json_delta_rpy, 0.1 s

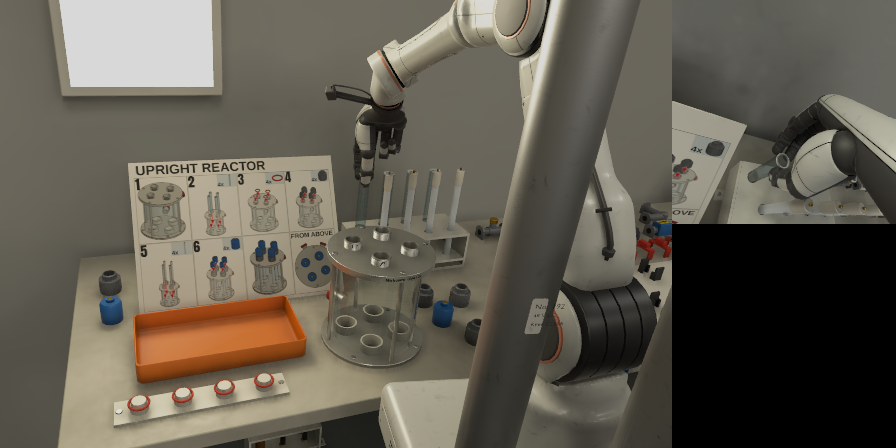R 745 108 221, 0 0 -100, 99 -14 0, 19, tips 21 46 177, 33 87 179, 9 87 178, -14 57 94, -30 55 85. Base. Camera -405 374 642, 89 -16 -42, -15 -99 7

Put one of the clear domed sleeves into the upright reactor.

{"arm": {"grip": 0.02, "thumb": {"thumb_x": 0.0, "thumb_y": -2.7, "thumb_z": 0.1}, "index": {"index_x": 0.1, "index_y": -2.9, "index_z": 0.1}, "middle": {"middle_x": 0.0, "middle_y": -1.8, "middle_z": 0.1}}}
